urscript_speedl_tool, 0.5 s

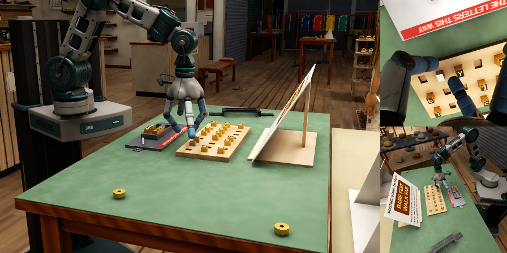R -13 331 1188, 1 100 3, 99 -1 15, 27, tips 0 -23 157, 124 0 138, 0 23 158, -124 0 138. Base. Camera 400, 0 27 96, 100 0 0

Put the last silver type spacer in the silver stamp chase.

speedl(in_tool([-0.042, 0.033, 0.028, 0.00, 0.01, 0.84]), a=5)
rq_move(212)
set_thumb([0.000, 0.000, 0.000])
set_index([0.000, 0.000, 0.000])
set_middle([0.000, 0.000, 0.000])
set_ring([0.000, 0.000, 0.000])
set_base([0.000, 0.000, 0.000])
